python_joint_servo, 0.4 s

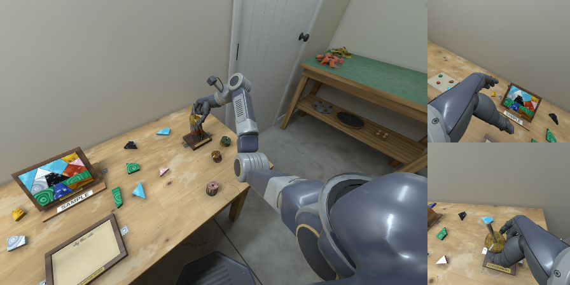R joints 7 57 10 56 37 -94 -2, 638 -149 945, -25 62 -75, 96 23 -13, 27, tips 14 17 124, 14 74 125, 6 45 63, -10 43 56, -22 42 51. L joints 98 45 -32 130 62 -97 65, 361 422 1086, 66 -38 -64, -50 -87 0, 96, tips 15 12 123, 21 -106 124, 4 -106 125, -13 -107 122, -28 -104 102. Torso joints 535. Base. Head -21 48. Camera 107 -28 1395, 62 -24 -74, -36 -93 0
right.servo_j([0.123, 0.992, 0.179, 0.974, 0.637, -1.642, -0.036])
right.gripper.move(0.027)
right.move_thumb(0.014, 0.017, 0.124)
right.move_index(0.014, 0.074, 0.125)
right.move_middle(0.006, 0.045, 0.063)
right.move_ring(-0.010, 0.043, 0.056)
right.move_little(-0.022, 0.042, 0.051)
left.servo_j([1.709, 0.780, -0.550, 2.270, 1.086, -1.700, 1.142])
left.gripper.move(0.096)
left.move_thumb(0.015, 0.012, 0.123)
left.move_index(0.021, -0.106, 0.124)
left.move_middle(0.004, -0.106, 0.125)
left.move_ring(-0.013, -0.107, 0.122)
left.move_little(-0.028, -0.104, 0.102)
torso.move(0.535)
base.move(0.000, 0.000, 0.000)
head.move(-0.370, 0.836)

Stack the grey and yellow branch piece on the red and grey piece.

right.gripper.move(0.030)
right.move_thumb(0.014, 0.015, 0.124)
right.move_index(0.014, 0.076, 0.125)
right.move_little(-0.021, 0.041, 0.051)
